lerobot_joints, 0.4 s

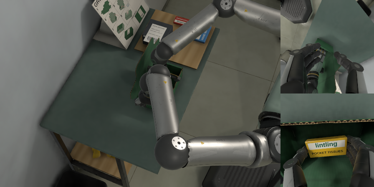R joints 103 -2 -128 71 -57 24 68, 592 1 834, 0 0 -100, -14 99 0, 100, tips 0 -60 146, 23 57 147, 0 58 147, -23 58 147. L joints 125 43 -118 111 -66 20 15, 533 187 1015, 12 -16 -98, 81 59 0, 36, tips 0 28 145, 23 -26 146, 0 -26 146, -23 -26 146. Torso joints 697. Base. Camera 139 826 2371, 29 -42 -86, -87 -49 -5
{"right_j1.pos": 102.7, "right_j2.pos": -2.3, "right_j3.pos": -128.0, "right_j4.pos": 70.9, "right_j5.pos": -56.8, "right_j6.pos": 23.7, "right_j7.pos": 68.0, "right_grip.pos": 79, "right_thumb_x.pos": 0.0, "right_thumb_y.pos": -60.2, "right_thumb_z.pos": 145.6, "right_index_x.pos": 23.0, "right_index_y.pos": 56.7, "right_index_z.pos": 146.6, "right_middle_x.pos": 0.0, "right_middle_y.pos": 57.6, "right_middle_z.pos": 146.9, "right_ring_x.pos": -23.0, "right_ring_y.pos": 58.4, "right_ring_z.pos": 146.9, "left_j1.pos": 124.9, "left_j2.pos": 42.8, "left_j3.pos": -117.7, "left_j4.pos": 111.0, "left_j5.pos": -66.4, "left_j6.pos": 19.6, "left_j7.pos": 14.7, "left_grip.pos": 28, "left_thumb_x.pos": 0.0, "left_thumb_y.pos": 27.7, "left_thumb_z.pos": 144.8, "left_index_x.pos": 23.0, "left_index_y.pos": -26.3, "left_index_z.pos": 146.3, "left_middle_x.pos": 0.0, "left_middle_y.pos": -25.9, "left_middle_z.pos": 146.3, "left_ring_x.pos": -23.0, "left_ring_y.pos": -26.0, "left_ring_z.pos": 146.4, "t1.pos": 696.7, "forward.pos": 0.0, "left.pos": 0.0, "turn_left.pos": 0.0}

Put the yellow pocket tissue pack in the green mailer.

{"right_j1.pos": 101.3, "right_j2.pos": -2.4, "right_j3.pos": -128.5, "right_j4.pos": 70.3, "right_j5.pos": -56.0, "right_j6.pos": 22.5, "right_j7.pos": 67.7, "right_grip.pos": 68, "right_thumb_x.pos": 0.0, "right_thumb_y.pos": -44.1, "right_thumb_z.pos": 146.7, "right_index_x.pos": 23.0, "right_index_y.pos": 46.7, "right_index_z.pos": 147.6, "right_middle_x.pos": 0.0, "right_middle_y.pos": 48.5, "right_middle_z.pos": 147.9, "right_ring_x.pos": -23.0, "right_ring_y.pos": 48.4, "right_ring_z.pos": 148.0, "left_j1.pos": 124.9, "left_j2.pos": 42.9, "left_j3.pos": -117.7, "left_j4.pos": 111.0, "left_j5.pos": -66.4, "left_j6.pos": 19.6, "left_j7.pos": 14.7, "left_grip.pos": 29, "left_thumb_x.pos": 0.0, "left_thumb_y.pos": 27.9, "left_thumb_z.pos": 144.8, "left_index_x.pos": 23.0, "left_index_y.pos": -26.6, "left_index_z.pos": 146.3, "left_middle_x.pos": 0.0, "left_middle_y.pos": -25.8, "left_middle_z.pos": 146.4, "left_ring_x.pos": -23.0, "left_ring_y.pos": -26.3, "left_ring_z.pos": 146.5, "t1.pos": 696.7, "forward.pos": 0.0, "left.pos": 0.0, "turn_left.pos": 0.0}
